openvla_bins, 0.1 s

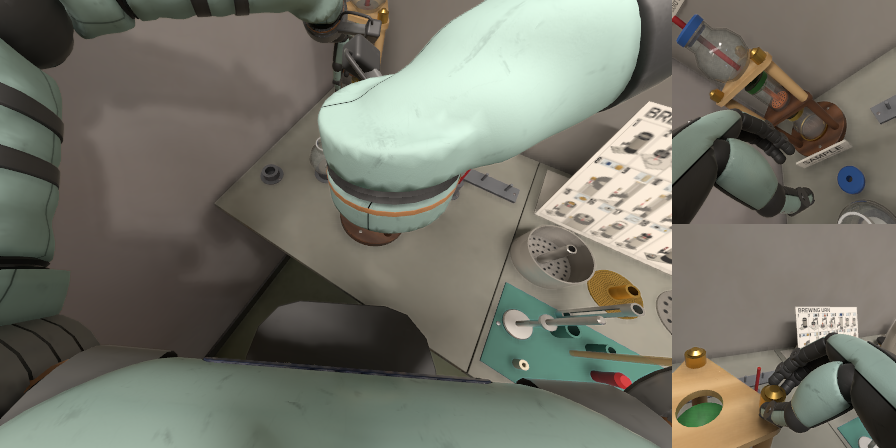R 128 -103 294, 2 -18 98, 98 -19 -6, 16, tips 12 24 105, 20 52 105, 5 53 105. L 10 -295 452, 1 44 90, -23 88 -42, 35, tips 13 -15 104, 20 -63 105, 5 -63 105. Base. Head 4 55. Camera 1321, -1 -43 -90

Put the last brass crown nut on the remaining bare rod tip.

128 129 130 130 130 127 2 128 128 128 128 128 128 128 128 128 128 128 128 128 128 128 111 128 128 128 128 128 128 128 128 128 128 128 128 128 128
